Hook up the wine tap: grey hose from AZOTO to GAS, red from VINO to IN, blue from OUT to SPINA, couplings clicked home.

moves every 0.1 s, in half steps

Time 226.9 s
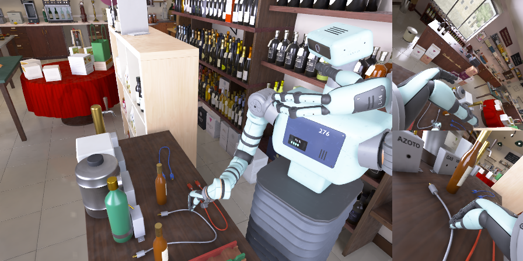C530 R500706429477597489434493575000t514537605i520541605m506541606e562674481 L544535342451504587578458545081t513510603i518411604m503411605e637574303

hold
hold
hold
hold
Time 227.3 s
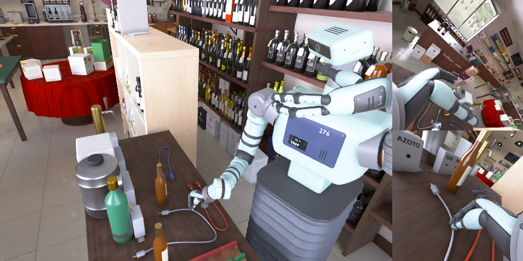C530 R500706429478597489434493575000t511539605i519540605m502540605e562674481 L544536342451504587578458545081t513510603i518411604m503411605e637574303

R503500503t503518493i497489495
Rt502509497i498495498m501500499
R500498504t502492500i499508500m500510500
R500496504t502483500i501514500m501517500
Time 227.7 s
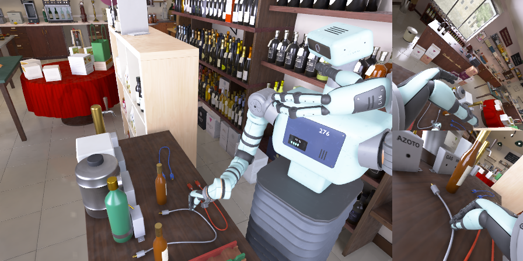C530 R501706429478597489434493575000t511538605i518543606m503541605e563674481 L544535342451504587578458545081t513510603i518411604m503411605e637574303

R505486504i500514501m500517501
R506474507t501482498i499512500m501511500
R494466517499506502500t500491499
R483462527498514504500t500497500
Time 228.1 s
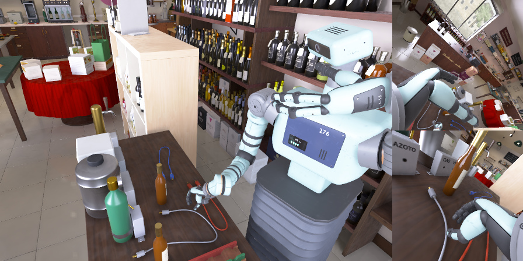C530 R500702431477597489436493576026t513520604i518557605m503558605e564674480 L543535342451504587578458545081t513510603i518411604m503411605e637574303

R475462546498522504500
R469466558497526503500e502502496
R474476552497522503500e497500501
R482484538498516504500e498500499
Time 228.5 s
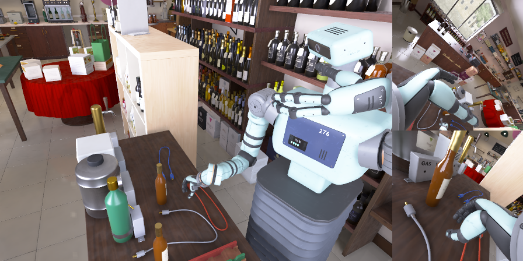C530 R494695441474596491449494586026t513520604i517558605m504559605e565674479 L543535342451504587578458545081t513510603i518411604m503411605e637574303

R492490523501508503500
hold
hold
hold
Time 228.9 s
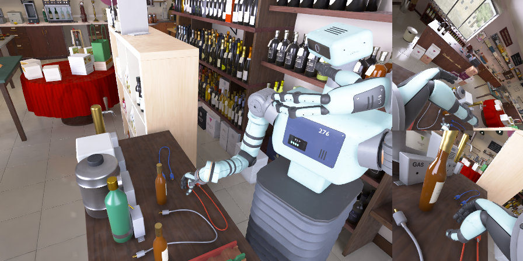C530 R493694444472596492452494588026t513520604i517558605m504559605e565674479 L543535342451504587578458545081t513510603i518411604m503411605e637574303

hold
B501501500
B507507500
B517517500
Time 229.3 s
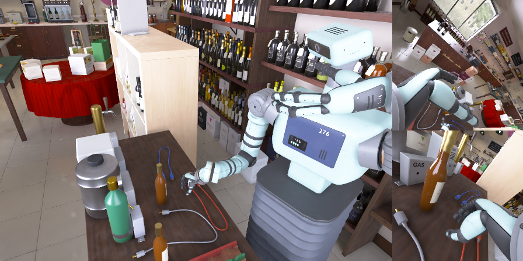C530 R493694443472596492452494588026t513520604i517558605m504559605e565674478 L543535342451504587578458546081t513510603i518411604m503411605e637574301

B527527500
B534533500
B535534500
B530530500
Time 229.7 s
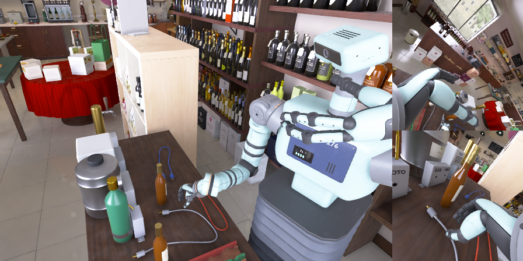C530 R491694422472596492452493588026t513520604i517558605m504559605e563674458 L541536320451503587578458545081t513510603i518411604m503411605e635574282

B521521500
B510509500
hold
hold
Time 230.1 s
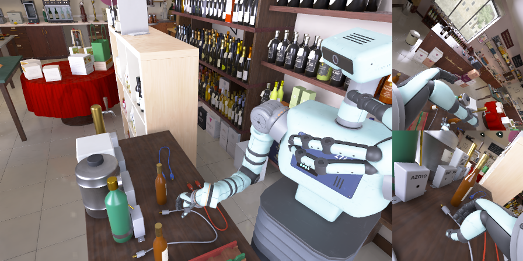C530 R489694415472596492452493588026t513520604i517558605m504559605e562674452 L540536313451503587579458545081t513510603i518411604m503411605e634573274

hold
hold
hold
hold
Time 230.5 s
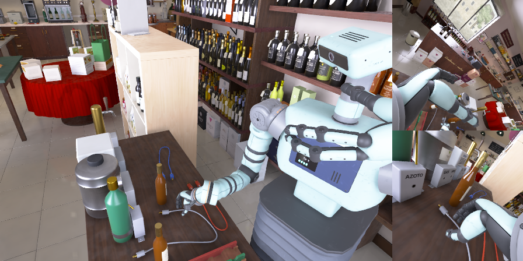C530 R489694416472596492452494588026t513520604i517558605m504559605e562674451 L540535315451504587578458546081t513510603i518411604m503411605e634574275

hold
hold
hold
R493488515499506502500
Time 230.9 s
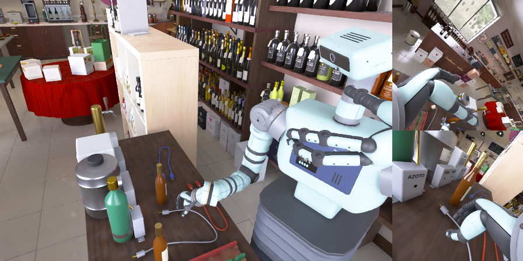C530 R490694416472596492452494588026t513520604i517558605m504559605e562674451 L540535314451504587578458545081t513510603i518411604m503411605e634574275

R485482522498514504500
R480490535497522505500
R476504546499530506500
R478516538499532506500
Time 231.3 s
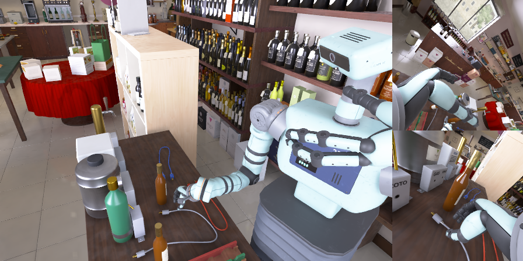C530 R485693423468595496468493594026t513520604i517558605m504559605e562675449 L540536313451504587578458545081t513510603i518411604m503411605e634574275

R485522524500534504500e490500473
R490522513501532503500e488500464
R490518507501526503500e494500460
R495510502502514501500
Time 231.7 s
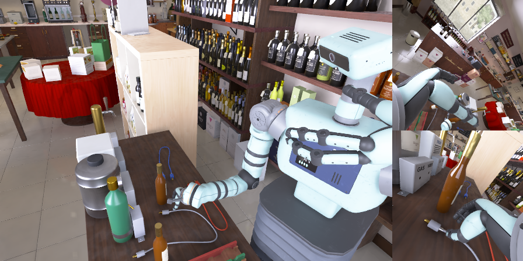C530 R482698427465594504491492599026t513520604i517558605m504559605e560675441 L540535314451504587578458546081t513510603i518411604m503411605e634574275

R500500500500504500500
hold
hold
hold
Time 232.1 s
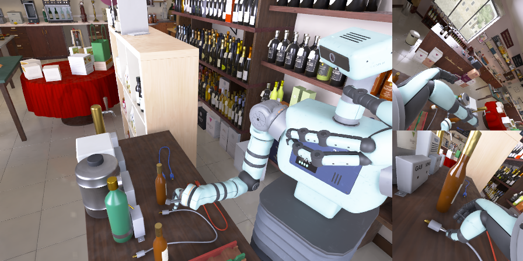C530 R482698426466594505493492599026t513520604i517558605m504559605e560675440 L540535314451504587578458545081t513510603i518411604m503411605e634574275

hold
R489510499501500498500
R479520497
R478524496501498498500
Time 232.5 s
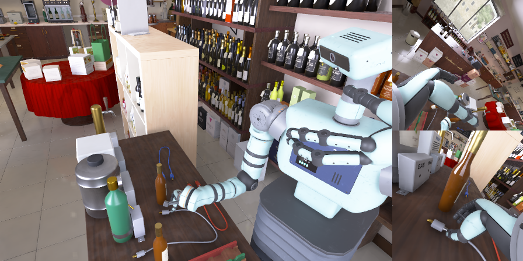C530 R480700426466594505493492599026t513520604i517558605m504559605e558674440 L540535314451504587578458545081t513510603i518411604m503411605e634574275

R478526499
R482522501
R487516500t499503500i500498500m500498500
R493510501t499506500i500496500m500495500
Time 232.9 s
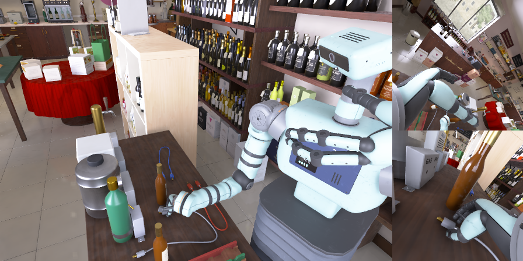C530 R475706426467594505492491599025t513520604i517558605m504558605e553674440 L540535314451504587578458545081t513510603i518411604m503411605e634574275

Ri500496500
R502502501t500505500i500496500m500495500
Rt500505500i500496500m500495500
Ri500496500
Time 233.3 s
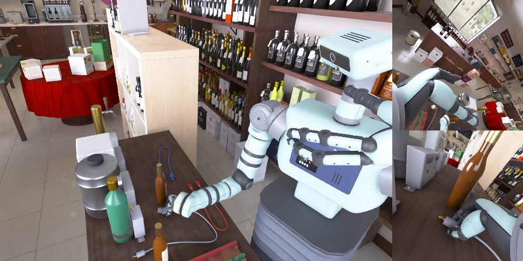C530 R475707426467594506492491599016t513526605i517554605m504553605e553674440 L540535314451504587578458545081t513510603i518411604m503411605e634574275

Rt500499500i501500500m500495500
Ri500501500m500495500
Rm500495500
Rt500508498i500495499m500499499
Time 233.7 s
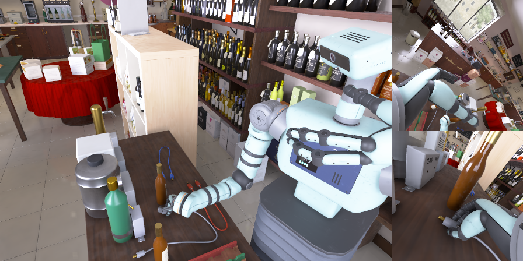C530 R475706426467594506492491599016t513524605i518554606m504551606e553674440 L540535314451504587578458545081t513510603i518411604m503411605e634574275

Rt501515496i500491497m500498498
R503500499t501518495i500489497m500496498
R507490499497498501500
R516480503497494501500t502514495
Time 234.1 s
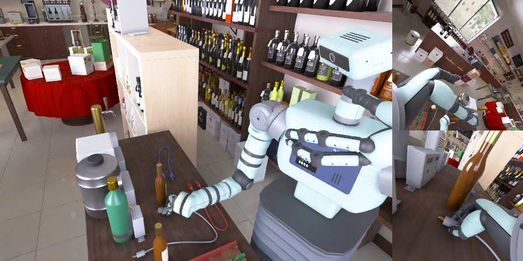C530 R475706425467594505491492599011t512528604i519553606m504551605e554674441 L540536314451504587578458545081t513510603i518411604m503411605e634574275

R535480516496488500500t502509497i499492497m500497499e533504537
R551484532492482498500e547504561
R546478559489484495500t502511497i499491497e550500569
R531468580490490493500t502513496m500497499e540494567
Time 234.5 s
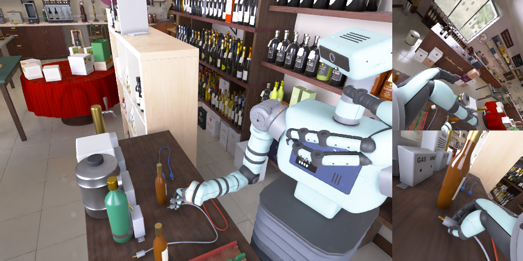C530 R484702432468595496480498598012t513527604i518552605m504551605e563674452 L540535314451504587578458545081t513510603i518411604m503411605e634574275

R521462589494496495500t502514495i499490497m500496498e531490563
R512458589495498497500t502515495i499489496
R507456589
R507454589496500500500
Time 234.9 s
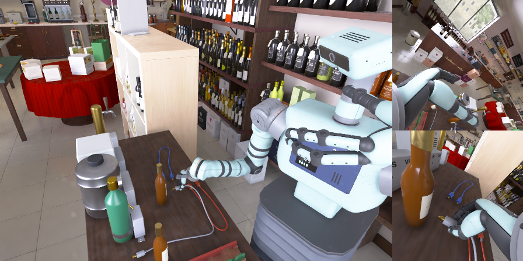C530 R487693452471595490477503597011t513528604i518553605m504550605e570672465 L540535314451504587578458545081t513510603i518411604m503411605e634574275

R507452589t501510497i499492497m500498499e516482551
R507452589497500501500e512480554
R505452588497502503500e511480547
R504452588497502503500e509478544
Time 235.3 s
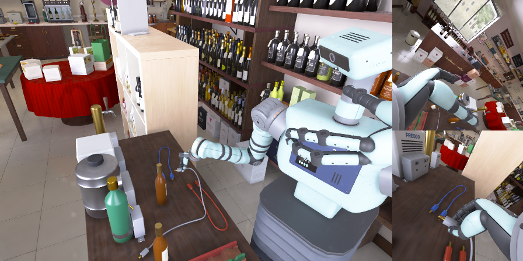C530 R488683471470594487478506597012t513528604i518553605m503551605e573668476 L540535314451504587578458545081t513510603i518411604m503411605e634574275

R504448586497502503500e506476545
R503448583497502503500e502474543
R503448579497502503500e500476538
R502448572497502503500e497476534
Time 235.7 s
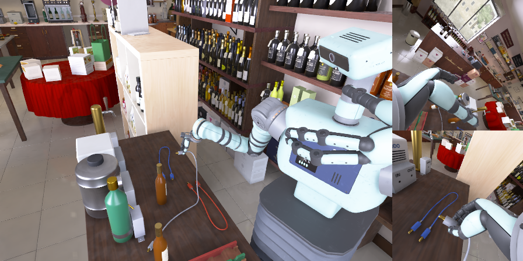C530 R489672490468593484479510597012t513528604i518553605m503551605e574662486 L540535314451504587578458545081t513510603i518411604m503411605e634574275

R501456551497500501500
R500466529497500501500
R501480512
hold
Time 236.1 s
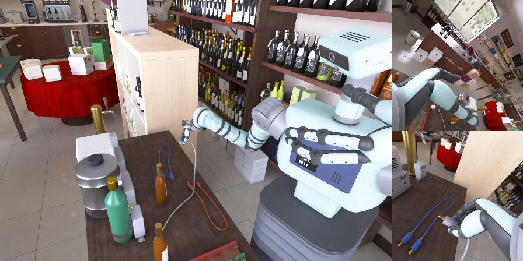C530 R489665498467593482479512597012t513528604i518553605m503551605e572659490 L540535314451504587578458545081t513510603i518411604m503411605e634574275

hold
hold
hold
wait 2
R503498499
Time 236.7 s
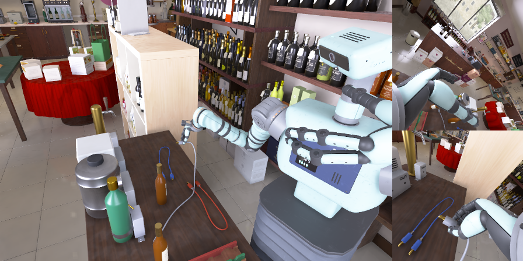C530 R489665497467593482479511597012t513528604i518553605m503551605e572659490 L540535314451504587578458545081t513510603i518411604m503411605e634574275

hold
hold
hold
R505488518
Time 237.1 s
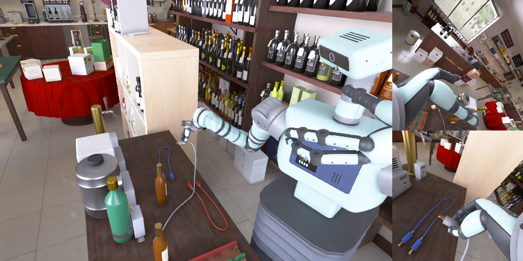C530 R489665498467593482479511597012t513528604i518553605m503551605e573660490 L540535314451504587578458545081t513510603i518411604m503411605e634574275

R508480539502500501500
R513472563
R510470573500502500500
R490490541495502496500
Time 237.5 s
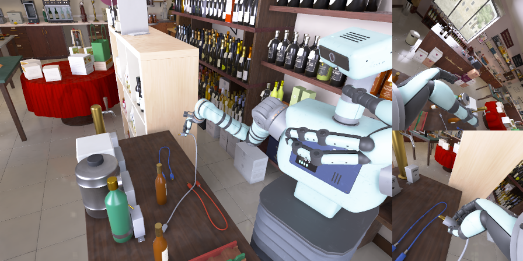C530 R491660511467593482480512597012t513528604i518553605m503551605e575655495 L540535314451504587578458545081t513510603i518411604m503411605e634574275

R467512496489502491500
R457526454486502491500t500510497
R456530424489500495500t500511497i500491498
R458532415491498496500t501510497
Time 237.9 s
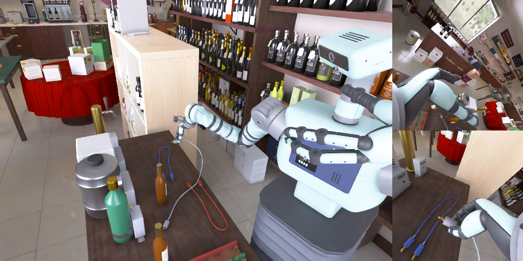C530 R481666499472592474481522596012t512528604i518553605m503551605e564657493 L540535314451504587578458546081t513510603i518411604m503411605e634574275

R464536415488498497500
R467542419487500500500t502513496i499490497m500497499
R470546422486500502500t502514495i499489496m500496499
R468550426482498501500t502515495
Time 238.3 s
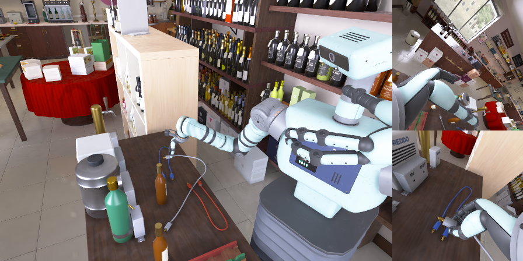C530 R473677480473589464481532593011t512528604i518552606m503550605e557662484 L540535314451504587578458546081t513510603i518411604m503411605e634574275

R463552428481496498500e475514469
R458552428480494495500e467510472
R453548430479492493500
R446542431478490490500
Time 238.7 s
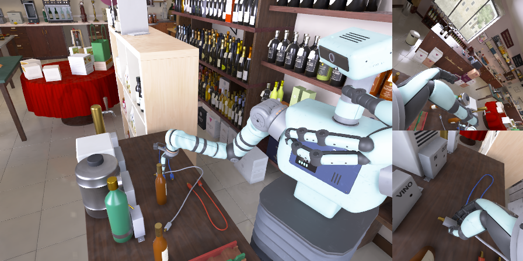C530 R463689464480584450478546586011t512528604i518552605m503550605e549665477 L540535314451504587578458546081t513510603i518411604m503411605e634574275

R441536433479490488500
R442528440482488487500
R447520449484488488500
R459514461486490491500
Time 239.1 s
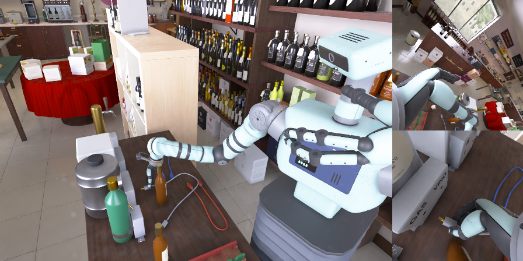C530 R450696450493578437477560577011t512528604i518552605m503550605e534662468 L539535314451504587578458546081t513510603i518411604m503411605e634574275

R474508475492494494500
R488500488
Rt503512496i499490497m501497499
Rt503510497i499492497m501498499
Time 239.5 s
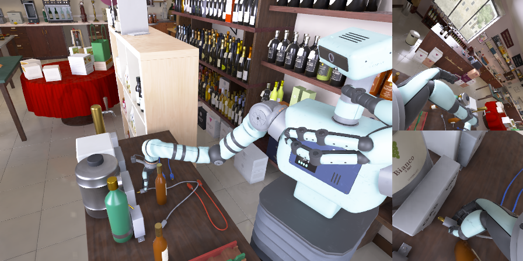C530 R448696447496576435476562575011t512528604i518552606m504551605e529660466 L540535314451504587578458545081t513510603i518411604m503411605e634574275

hold
hold
hold
R494498499
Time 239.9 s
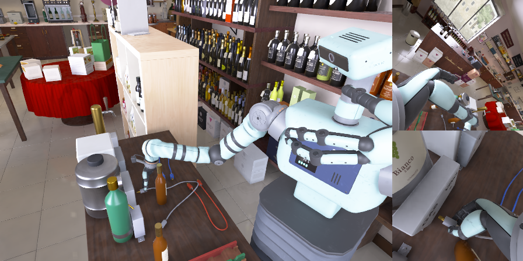C530 R447697447496576435476562575012t513527605i517552605m504550605e529660466 L540535314451504587578458545081t513510603i518411604m503411605e634574275

R488496497
R491496496
R495496497
R495496497
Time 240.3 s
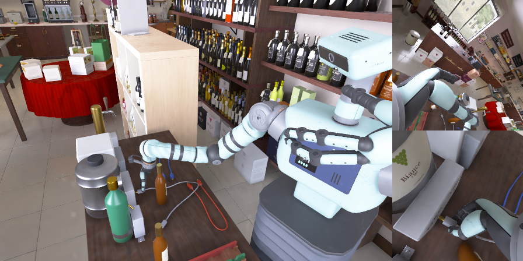C530 R445697447496576435476562575012t513527605i517552605m504550605e527659465 L540535314451504587578458545081t513510603i518411604m503411605e634574275

R495496496
R494496493499502502500
R494496493498506504500
Ri500491497
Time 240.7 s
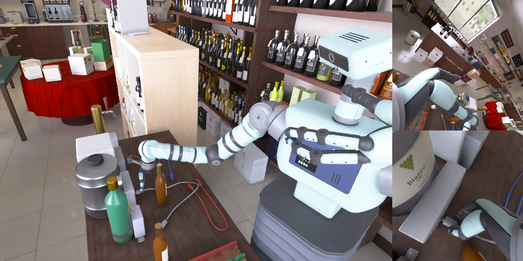C530 R444696446493576435477562575012t513528604i517553605m504551605e526659464 L540535314451504587578458545081t513510603i518411604m503411605e634574275

R499496497t502512496i500490497
Rt502514495i500489496m500497499
Ri499488496
R499496497t502517494i499486495m500496498
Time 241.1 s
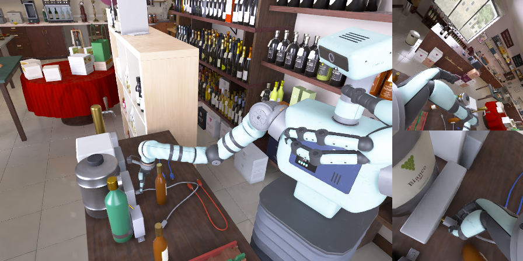C530 R443697445493576435478562575011t513528604i518553605m504551605e526659464 L540535314451504587578458545081t513510603i518411604m503411605e634574275

R499496497t503521492i499484494m500494498
R496494494i499483493
R484494486t504521491
R477494478
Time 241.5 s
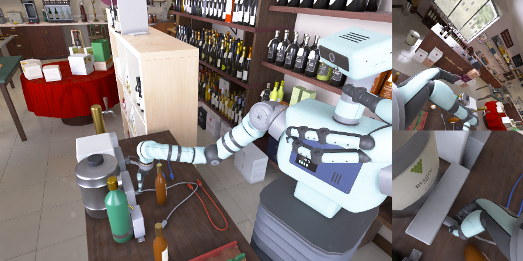C530 R441696444493576435478562575010t512529604i516553605m503551605e524658463 L540535314451504587578458546081t513510603i518411604m503411605e634574275

R482494483
Rt504521491i501484494m501492496
hold
hold
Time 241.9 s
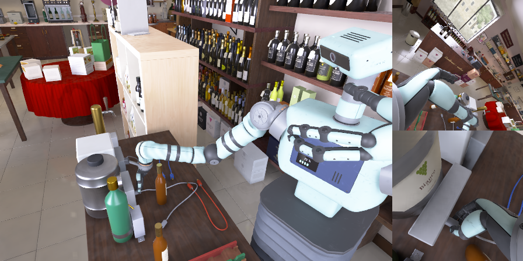C530 R441696444493576436478562575011t511530603i517554605m502552605e523658462 L541535315451504587579458546081t513510603i518411604m503411605e634574275

R495498496
R503500503
R503500503
Rm501493497
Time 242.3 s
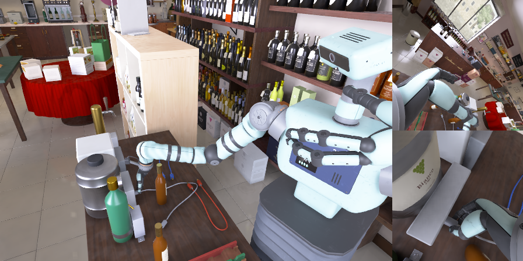C530 R441697444493576435478562575010t512529604i518553605m503551604e524658463 L540535314451504587578458546081t513510603i518411604m503411605e634574275

hold
hold
R499496502t501511497i500492498m500497499
Rt499500500i499500500m499500500
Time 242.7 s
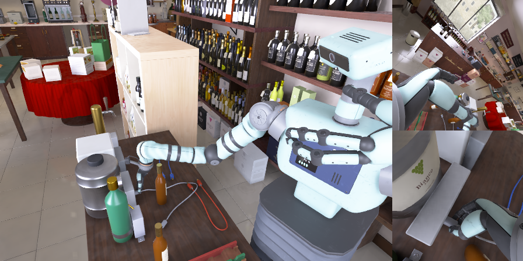C530 R441696445493576435477562575011t512529604i518553605m503551605e524658463 L540535314451504587578458545081t513510603i518411604m503411605e634574275

R499496502t500499500i500501500m500501500
R501494503t500499500i500502500m500502500
R502486510t500499500i500502500m500502500
R503474517t500498500i500503500m500503500
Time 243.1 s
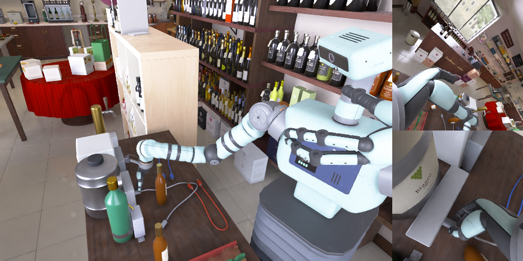C530 R441695446493576435477562575016t511527604i518556606m503553605e524658463 L540535314451504587578458545081t513510603i518411604m503411605e634574275

R505458518505496503500t501494500i500504500m500505500
R505442509512492508500i500502500
R505426489516486512500m501503500
R507416470520480514500t501498500
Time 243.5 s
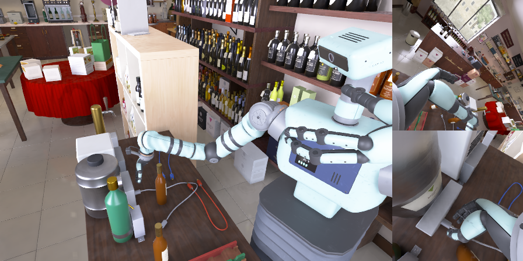C530 R442681446492581442467552579025t512521604i518558606m503558605e524657465 L540535314451504587578458545081t513510603i518411604m503411605e634574275

R510420450522478515500
R513434433521478516500t500499500
R521452421521478516500
R532472416521478516500e504508478
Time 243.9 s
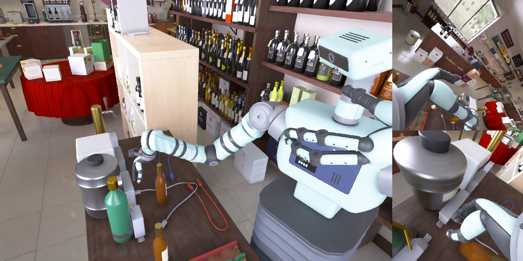C530 R445669431490589456448533579026t513521604i518558606m504558605e522657460 L540535314451504587578458545081t513510603i518411604m503411605e634574275

R546500420518478517500
R557526429518480519500
R565544446516480518500
R569554459515478516500e544518538
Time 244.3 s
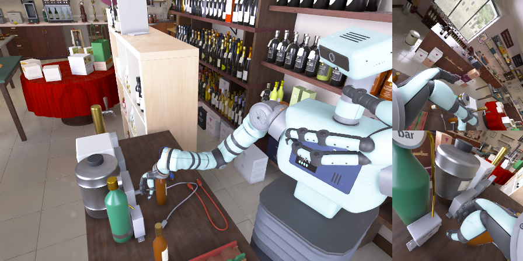C530 R458676417483593467433513573026t513520604i518558606m504558605e529662461 L540535314451504587578458545081t513510603i518411604m503411605e634574275

R571564475515476516500e544508553
R569570490515476516500e544500562
R564568505514476513500e540488567
R556562517510476511500e533480566
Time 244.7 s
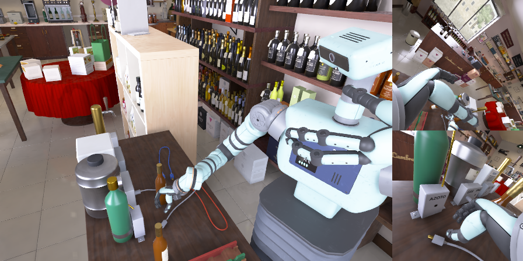C530 R471690415478594474421498561026t513520604i518558606m504558605e539662474 L540535314451504587578458545081t513510603i518411604m503411605e634574275

R542548519507480508500e521480554
R527532517505488504500e512484536
R513514510503494503500e505492518
hold
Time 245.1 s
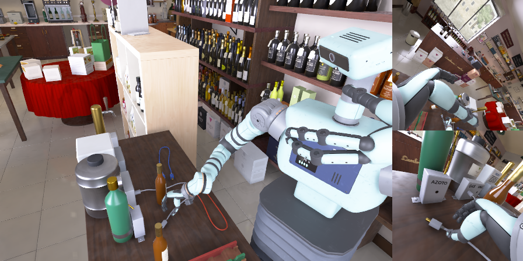C530 R477698418476594476415491552026t513520604i518558606m504558605e542659483 L540535314451504587578458545081t513510603i518411604m503411605e634574275

hold
hold
hold
hold
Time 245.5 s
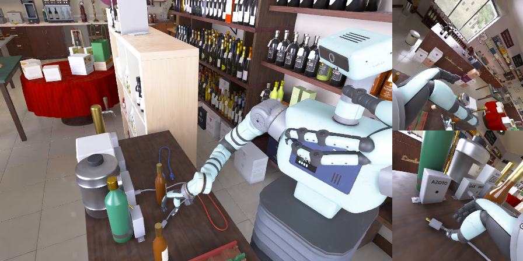C530 R477698418476594476415492552026t513520604i518558606m504558605e542659483 L540535314451504587578458545081t513510603i518411604m503411605e634574275

hold
R501496503
L502498501
hold
hold
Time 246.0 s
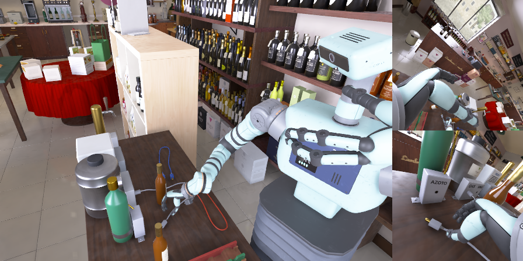C530 R477698418476594476415492552026t513520604i518558606m504558605e542659483 L540535314451504587578458545081t513510603i518411604m503411605e634574275

R495510491
R489520482501500498500
R487524481
R489526482
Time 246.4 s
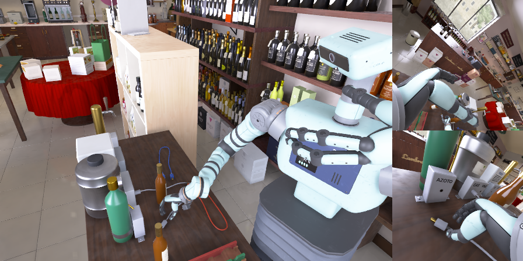C530 R475702415476594476415492552026t513520604i518558606m504558605e540660479 L540535314451504587578458545081t513510603i518411604m503411605e634574275

R491524485
R494518489t500502500i500496499m500498500
R498510495t500504500i500494499m500496500
R501502498t500504500i500495500
